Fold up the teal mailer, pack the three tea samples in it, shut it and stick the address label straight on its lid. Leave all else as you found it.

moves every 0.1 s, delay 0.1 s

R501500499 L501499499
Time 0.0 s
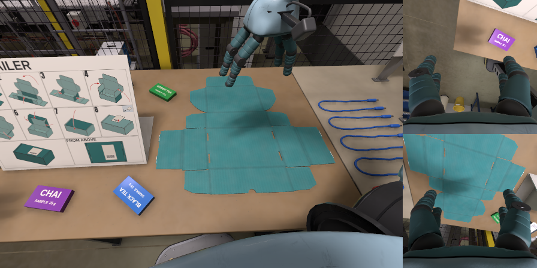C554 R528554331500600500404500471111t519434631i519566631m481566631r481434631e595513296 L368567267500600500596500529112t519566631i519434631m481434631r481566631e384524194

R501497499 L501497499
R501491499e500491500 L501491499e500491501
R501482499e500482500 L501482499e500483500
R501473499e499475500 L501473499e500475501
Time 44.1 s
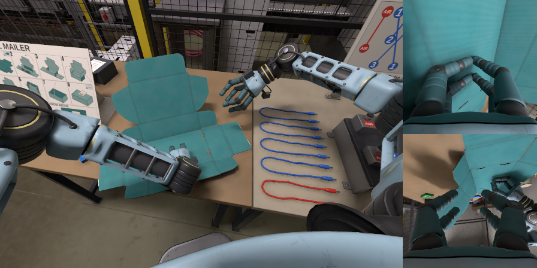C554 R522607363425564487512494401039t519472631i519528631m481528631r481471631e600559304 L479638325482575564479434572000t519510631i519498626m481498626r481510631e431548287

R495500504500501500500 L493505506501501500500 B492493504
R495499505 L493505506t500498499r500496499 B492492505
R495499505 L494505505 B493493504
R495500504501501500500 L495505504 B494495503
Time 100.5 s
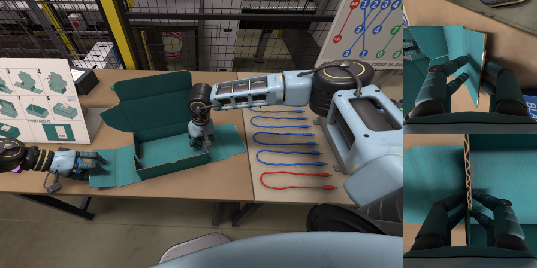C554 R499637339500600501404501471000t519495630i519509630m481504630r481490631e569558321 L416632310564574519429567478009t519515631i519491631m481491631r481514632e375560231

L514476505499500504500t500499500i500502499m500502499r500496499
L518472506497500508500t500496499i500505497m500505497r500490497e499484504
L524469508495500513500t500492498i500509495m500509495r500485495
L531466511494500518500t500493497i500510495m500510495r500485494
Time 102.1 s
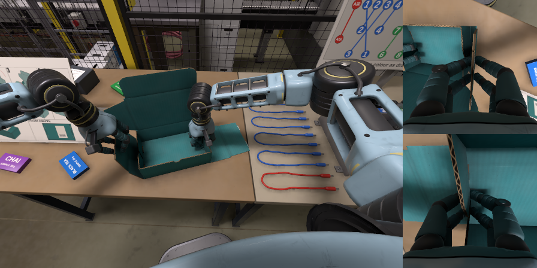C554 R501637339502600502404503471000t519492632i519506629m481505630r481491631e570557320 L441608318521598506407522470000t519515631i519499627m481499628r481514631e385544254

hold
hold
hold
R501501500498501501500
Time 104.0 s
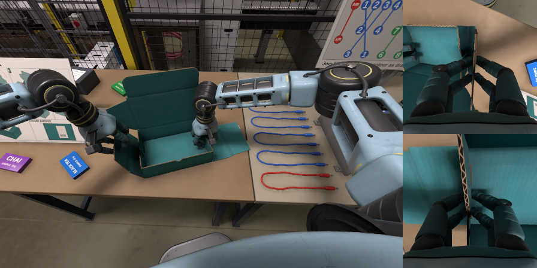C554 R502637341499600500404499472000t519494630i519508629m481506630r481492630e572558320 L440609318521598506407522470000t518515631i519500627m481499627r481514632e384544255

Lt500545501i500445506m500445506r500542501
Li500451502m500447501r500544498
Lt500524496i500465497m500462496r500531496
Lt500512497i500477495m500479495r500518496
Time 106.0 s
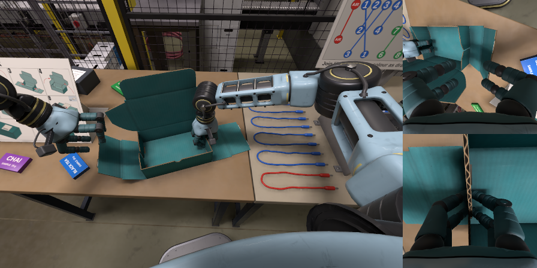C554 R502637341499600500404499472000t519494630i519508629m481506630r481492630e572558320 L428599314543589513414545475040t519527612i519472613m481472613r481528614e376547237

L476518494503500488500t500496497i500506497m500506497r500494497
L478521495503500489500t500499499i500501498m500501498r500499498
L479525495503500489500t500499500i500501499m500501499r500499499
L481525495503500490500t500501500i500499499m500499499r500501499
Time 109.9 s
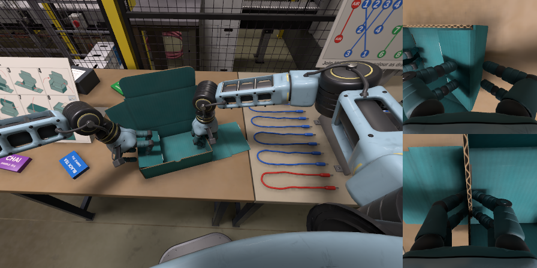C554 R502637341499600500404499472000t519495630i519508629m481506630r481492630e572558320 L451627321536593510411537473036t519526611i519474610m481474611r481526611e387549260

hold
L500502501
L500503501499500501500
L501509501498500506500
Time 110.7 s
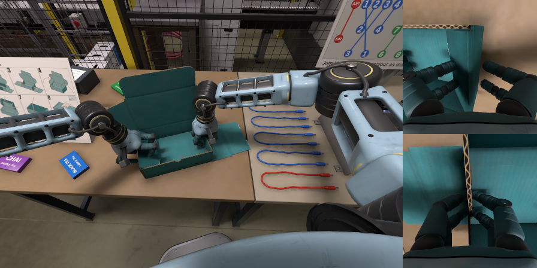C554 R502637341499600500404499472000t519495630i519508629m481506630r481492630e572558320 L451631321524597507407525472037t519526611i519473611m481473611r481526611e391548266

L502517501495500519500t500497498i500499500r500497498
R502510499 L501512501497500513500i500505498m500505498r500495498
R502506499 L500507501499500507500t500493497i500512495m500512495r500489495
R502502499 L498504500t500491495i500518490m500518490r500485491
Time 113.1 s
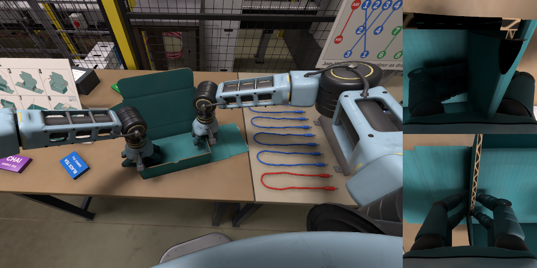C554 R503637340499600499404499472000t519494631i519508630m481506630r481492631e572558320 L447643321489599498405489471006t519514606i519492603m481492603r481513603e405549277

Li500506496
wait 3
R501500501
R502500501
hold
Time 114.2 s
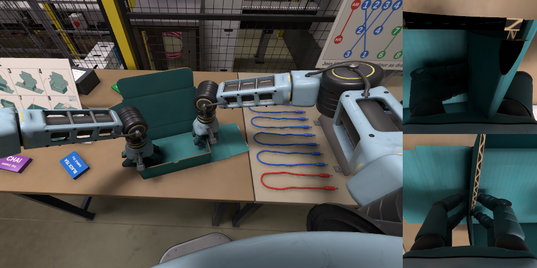C554 R503637340499600500404499472000t519494631i519508630m481506631r481492631e573558320 L447642321488599497405488471003t519513606i519493603m481493603r481512603e406549278

L503513498
L503514498499501500500
hold
hold
L503514498
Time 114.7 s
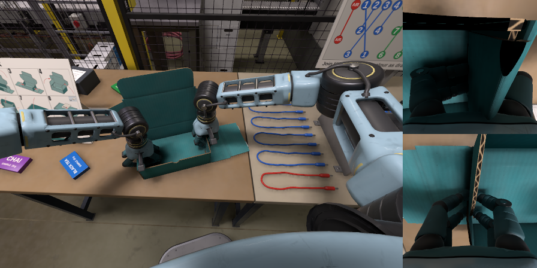C554 R503637340499600500404499472000t519494631i519508630m481506631r481492631e573558320 L447643321488599497405487471003t519513606i519493603m481493603r481512603e406549278

L503514498499500499500
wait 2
L503506497500500496500
L504498497501501492500t500494496i500505497m500505497r500490496
R501499501t499509496i500491496r500515493 L504495497502501490500t500498499i500502499m500502499r500497499
L503493497502500490500t500500499i500501499m500500499r500499499
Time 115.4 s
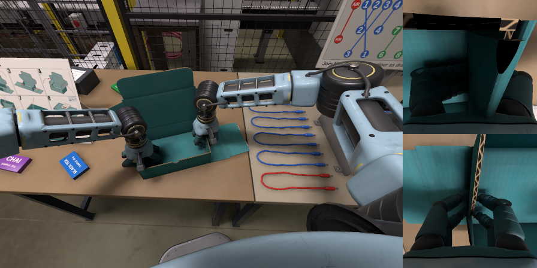C554 R503636340499600499404499472000t519494631i519508630m481506631r481492631e573557319 L447642320490599498405490471004t519513606i519493603m481493603r481512604e405549276

R501498498 L502493497502500492500t500499499
Li500501498r500498498
Lm500501499
hold
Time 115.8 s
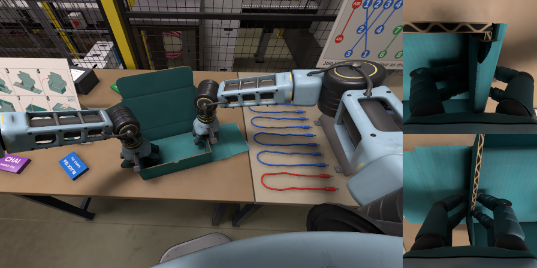C554 R503636340499600499404499472000t519494631i519508630m481506631r481492631e573557318 L449640319498600499404498471007t519515608i519492604m481492604r481515606e401548273

Lt500497498i500502498r500496497
Lt500499500i500499503m500498504r500500502
Lt500494497i500505499m500504500r500493498
R500500499 Lt500490493i500511493m500510494r500487492
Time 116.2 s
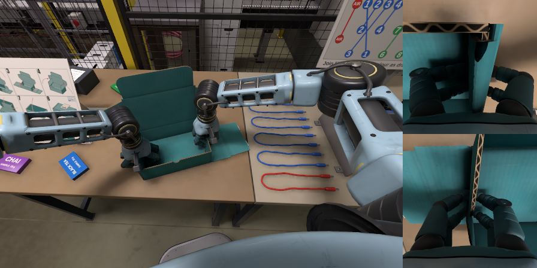C554 R503636340499600499404499472000t519494631i519508630m481506631r481492631e573557318 L449640319499600499404499471007t519515608i519492605m481492604r481515606e401548273

Rm500487494 Lt500490492i500514489m500513489r500485489
Lm500512490r500487490
Lt500492494i500512490
R500500499 L500501499
L500505499
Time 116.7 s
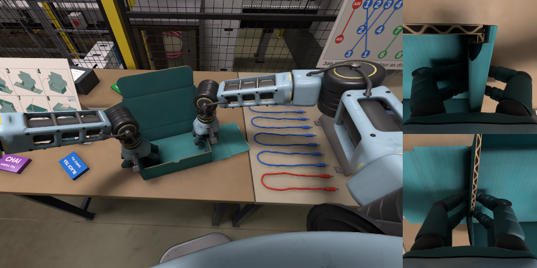C554 R503636340499600499404499472000t518494631i519508630m481506631r481492631e573557318 L449640319499600500404499471003t519513607i519493605m481494605r481513606e400548273

L500509499500500500500
L500511498499500502500
L499512499498500505500
L499514499497500506500
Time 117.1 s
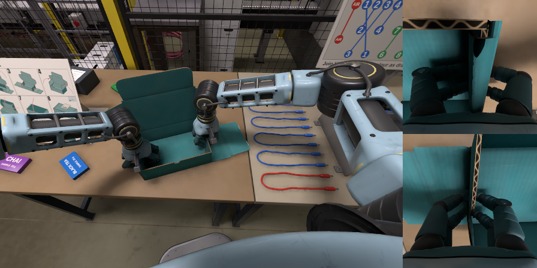C554 R503636340499600499404499472000t518494631i519508630m481506631r481492631e573557319 L448641320498600500404498471003t519513607i519494605m481494604r481513606e401549274

L499516499497500507500t500492493i500511491m500510493
L499517498497500505500
L499517498498500504500t500491494i500510493m500509495r500488492
hold
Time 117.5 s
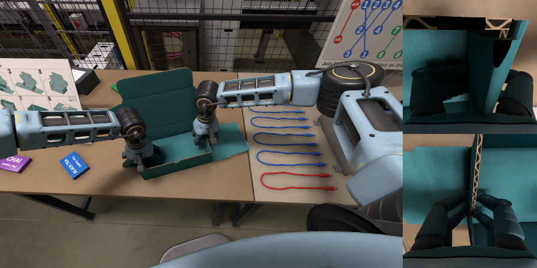C554 R503636341499600500404499472000t518494631i519508630m481506631r481492631e572557320 L448642320491600498405491471003t519513606i519494603m481494602r481513604e404549277

hold
L499516498
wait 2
L499507498499500497500
L498500498500500494500t500493496i500507497m500506498r500490495
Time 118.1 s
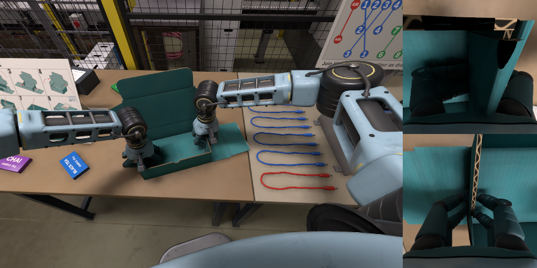C554 R503636341499600500404499472000t518494631i519508630m481506631r481492631e572558320 L448642320490599498405490471003t519513606i519494602m481494601r481513604e405549277

R500498500 L498496498501500492500t500498499i500503499m500502499r500497499
L499494499502500492500t500499500i500501499m500501499r500500499
L499495498502500494500t500499499r500499499
R500498498 L500496498
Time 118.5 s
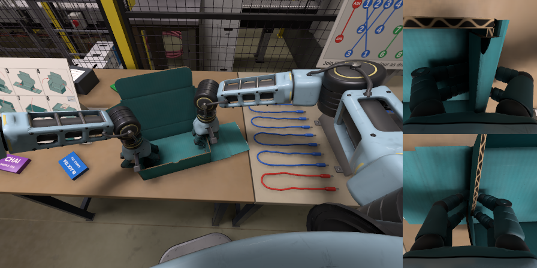C554 R503636340499600499404499472000t518494631i519509630m481506631r481492631e573557318 L448641319498600499404497471005t519514607i519493605m481493603r481515605e401548273

L500498498501500498500
hold
Li500503497m500502497
Lt500500501i500499503m500498504r500500502
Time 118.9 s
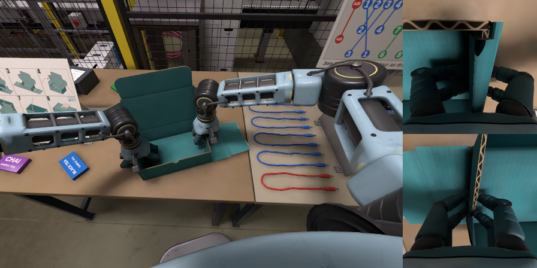C554 R503635340499600499404499472000t518494631i519509630m481506631r481492631e573557318 L448640319499600500404499471006t519515607i519493605m481493603r481515605e400548272

L500499499t500495498i500505499m500504500r500493498
Lt500491494i500511493m500510495r500487492
Lt500490492i500514488m500513490r500485489
Lt500492494i500512490m500511491r500488491
Rt500508496i500491497m500486493 Lt500494495i500509492m500508493r500491493
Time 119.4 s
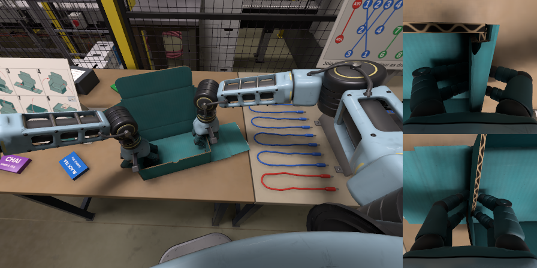C554 R503636340499600499404499472000t518494631i519509630m481506631r481492631e573557318 L448640319500600500404500471003t519513607i519494606m481494605r481513606e400548272

L500501499t500495497i500508494m500507495r500492495
L500504499i500507494m500506495r500493495
L499508498500500501500t500496498i500507495
L499510498499500503500i500506495m500506496r500494496
L499511498498500505500m500505496
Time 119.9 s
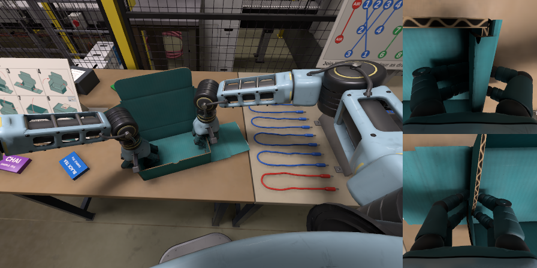C554 R503636340499600499404499472000t519494631i519509630m481506631r481492631e573557319 L448641319499600500404499471004t519513607i519494606m481494605r481513606e400549273

L499513499498500506500m500505497
L499515499498501507500t500495497m500505498r500493497
L498515498498501506500t500494496i500508496m500506498r500491496
L499516498498500504500t500492495i500509494m500508496r500489494
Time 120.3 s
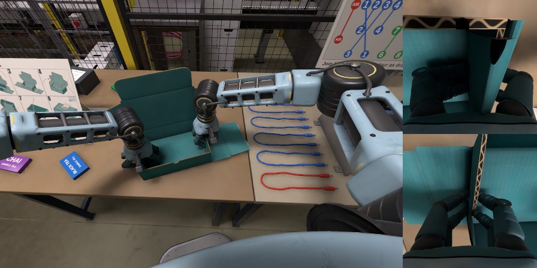C554 R503636340499600499404499472000t519494631i519509630m481506631r481492631e573557319 L448642320492600498405492471003t519513606i519494604m481494602r481514605e403549276

Li500510494m500509496r500488493
Lt500491494r500487492
hold
Lr500487493
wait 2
L499507498500500497500
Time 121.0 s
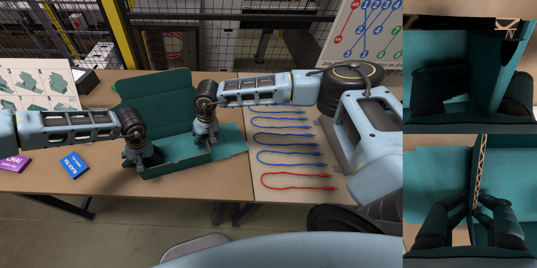C554 R503636341499600499404499472000t519494631i519509630m481506631r481492631e572557320 L447642320490599498405489471003t519513606i519495603m481495602r481514604e404549277

L499500499501500494500t500493496i500508496m500507497r500490495
L499496499501500492500t500498499i500503499m500502499r500497499
R500497500 L500494499502500492500t500499500i500501499m500501499r500500499e488496491
Lt500499500r500499499
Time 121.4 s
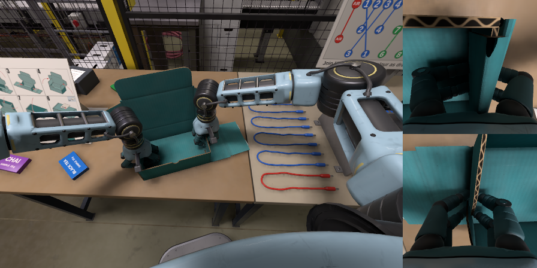C554 R503635340499600499404499472000t519494631i519509630m481506631r481492631e573557319 L448641319496600499404496471004t519514607i519494605m481494603r481514605e402549274

L500496498t500499499
L500497498500500498500
hold
Lt500498498i500502497
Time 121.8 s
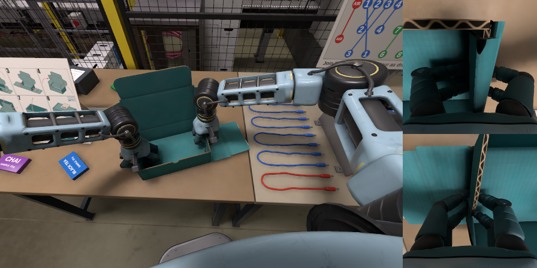C554 R503635340499600499404499472000t519494631i519509630m481506631r481492631e573557318 L448640319499600499404499471006t519515607i519493605m481493603r481515606e400548273

Lt500499500i500499502m500498504r500500502
Lt500495498i500505498m500504500r500493498
Lt500491494i500511493m500510494r500487492
Lt500490493i500514489m500513489r500485489
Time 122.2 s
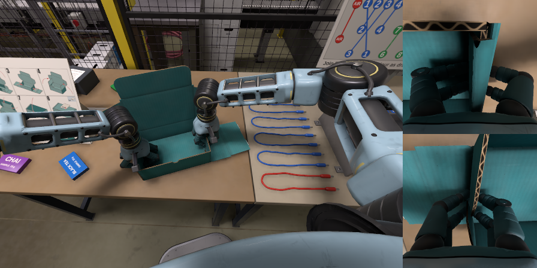C554 R503635340499600499404499472000t519494631i519509630m481506631r481492631e573557318 L448640319500600499404499471005t519514607i519493606m481493606r481514607e400548272

L500500499
Lr500487490
hold
L499504499
L499507499500500501500t500492494
L499510499500500503500
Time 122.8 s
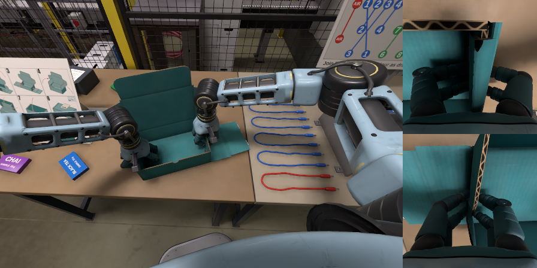C554 R503635340499600499404499472000t519494631i519509630m481506631r481492631e573557318 L448641319500600499404500471003t519513607i519494606m481494605r481513606e400548272

L499510499499500505500
L499512499498500506500
Rt500507497i500490496r500515492 L499514498497500507500i500511491m500510493
L499515498
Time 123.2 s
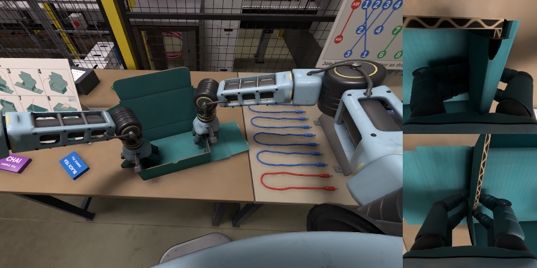C554 R503635340499600499404499472000t519494631i519509630m481506631r481492631e573557319 L447642320494600499404494471003t519513606i519495604m481495603r481513605e402548275

L499515498498500504500
L499515498
hold
Lt500491494i500510494m500509496r500487492
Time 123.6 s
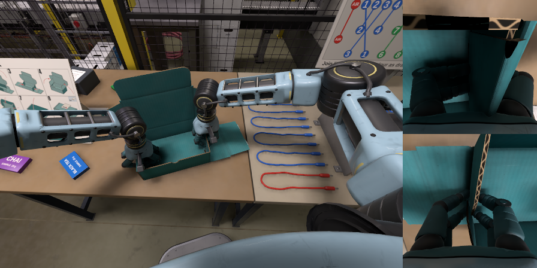C554 R503635341499600499404499472000t519494631i519509630m481506631r481492631e572557320 L447642320490599498405489471003t519514606i519495603m481495602r481514605e404549277

hold
hold
L499501501500500500500
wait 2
L500502499
Li500511492m500510493
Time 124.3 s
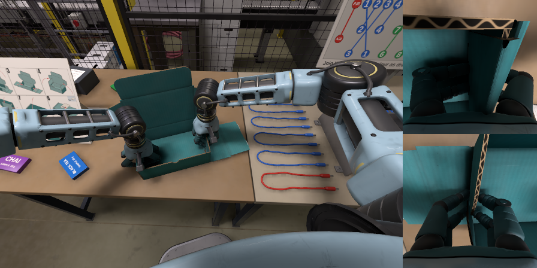C554 R503635340499600499404499472000t519494631i519509630m481506631r481492631e573557319 L447641320490599498405490471003t519514606i519494604m481494603r481514605e404548276

hold
L500499499500500500500
hold
L500500499
hold
R499500499t499509496i500489495m500485493r500516492 Lt500495497i500507495m500507496r500492495
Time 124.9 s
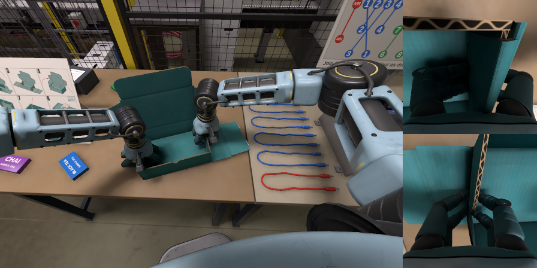C554 R503635340499600499404499472000t519494631i519509630m481506631r481492631e573557318 L448641319490599498405490471003t519513606i519494604m481494604r481513606e404548275

R497501498 Lt500499499i500501499m500501499r500499499
R496503498i500488495r500517491 Lt500499500i500501500m500501500r500499500
R496503498m500485492 Lt500499500i500501500m500501500r500499500
R497502498 Li500501500m500501500
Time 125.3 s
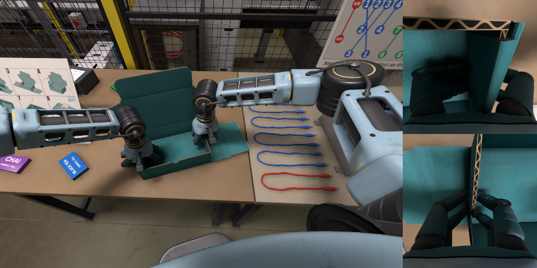C554 R502636339499600499404499472000t518494631i519508630m481506631r481492631e572557319 L448641320490599498405490471005t519515607i519493605m481493604r481515606e404548276

hold
Lt500498499m500501499r500498499
Lt500498498i500502499
Lm500502499r500498498
Lr500497498
Lt500497498
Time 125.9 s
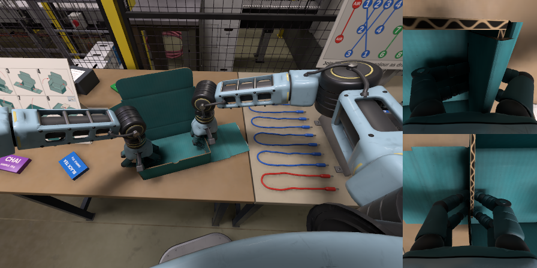C554 R502636339499600499404499472000t518494631i519508630m481506631r481492631e572557319 L448641320490599498405490471005t519514607i519494605m481493604r481514606e404548276

Li500503499m500503499
Lr500497498
Lr500496498
Li500503498
Lt500496498
R499499498 Lm500503498
hold
R499498498 Li500504498m500504498r500495497
Lt500496497
hold
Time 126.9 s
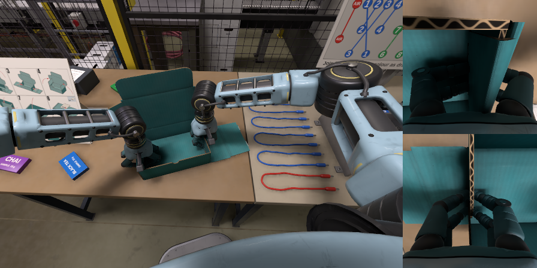C554 R501636339499600499404499472000t518494631i519508630m481506631r481492631e572557319 L448641319490599498405490471004t519514607i519494605m481494604r481514606e404548276

hold
L498511496498500501500t500500501i500499503m500498504r500499501
L496520494497500501500t500499501i500500502m500499503
L496523493497500502500t500499500m500500502r500498500
L496520495i500502500m500502500
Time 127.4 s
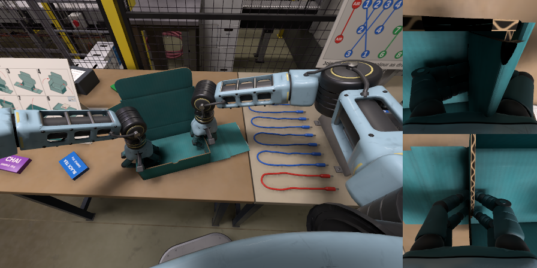C554 R501636339499600499404499472000t518494631i519508630m481506631r481492631e571557319 L447643319489599497405489472006t519515607i519493605m481492605r481515607e405549276

L495520495i500501502m500500502
L495521495498499501500i500500503
R498500500
L498501501500500500500
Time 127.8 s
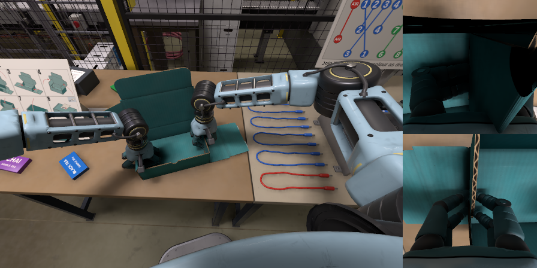C554 R501636340499600499404499472000t518494631i519508630m481506631r481492631e570558320 L446644320487599496405487472005t519515607i519494603m481494603r481515607e405550278

R498500501
hold
hold
hold
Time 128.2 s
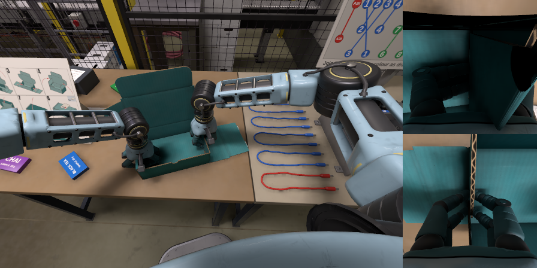C554 R501636339499600499404499472000t518494631i519508630m481506631r481492631e571557319 L447643320487599496405486472005t519515608i519494604m481494604r481515607e406549277

L499502498i500500502
L498499497501499496500t500499500i500500501m500500501r500498500
L497495496502499492500t500501500i500499500m500499500r500501500
L498492496503499489500t500502500i500498500m500498500r500502500
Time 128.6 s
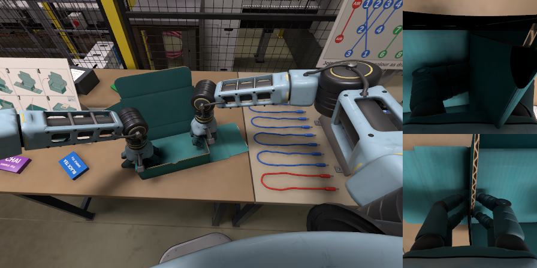C554 R501636339499600499404499472000t518494631i519508630m481506631r481492631e571557319 L447643319488599496405488472006t519516608i519494605m481493605r481516608e405549276

L499489497503500488500t500500499i500499499m500499499r500500499
L500487499503500491500t500501499i500498500m500498500r500501499
L500487499t500503499i500494500m500494500r500502499
Lt500505500i500484502m500484502r500505500
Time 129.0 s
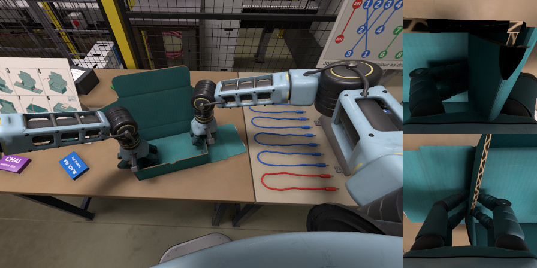C554 R501635339499600499404499472000t519494631i519508630m481507631r481493631e572557319 L447640319498600499404498471015t519521610i519491606m481491605r481522610e400548272

L500495499t500505500i500482503m500482503r500505500
Lt500503500i500483502m500483503r500503500
Lt500500499i500490502m500488502r500501500
L500500499500500499500t500499500i500498501m500490502r500499500
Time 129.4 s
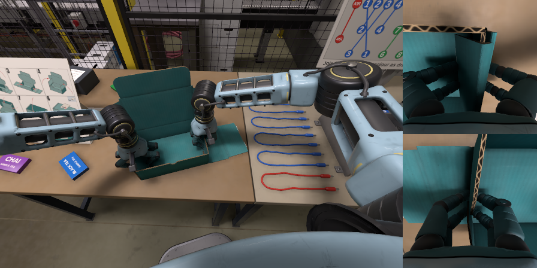C554 R501636339499600499404499472000t519494631i519509630m481507631r481493631e572557319 L447638319500600500404500471033t519525609i519476608m481476608r481525610e399547271

Li500499501
hold
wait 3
Rt501508496i499488494m499485493r499516492 L499499497i500501500m500493500
hold
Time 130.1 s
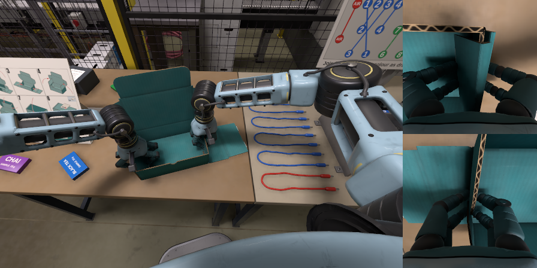C554 R501636339499600499404499472000t519494631i519509630m481507631r481493631e572557319 L447638319501600500404501471033t519524609i519475609m481474610r481525610e398548271

hold
Lm500494499
hold
hold
L501497500m500498500
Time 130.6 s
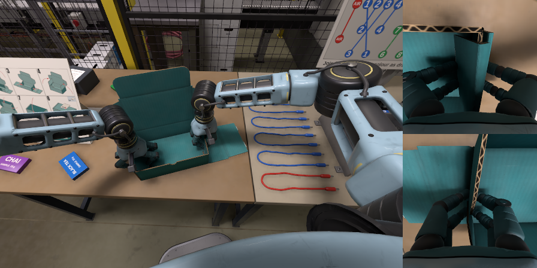C554 R501636339499600499404499472000t520494631i519508630m481507631r481493631e572557319 L447638318501600500404500471033t519524609i519475609m481474610r481525610e398547270

L502494501t500498499i500504499m500503499r500496499
L501493501t500495498i500508497m500507497r500493497
L501495500t500493496i500511494m500512494r500489494
Li500510494
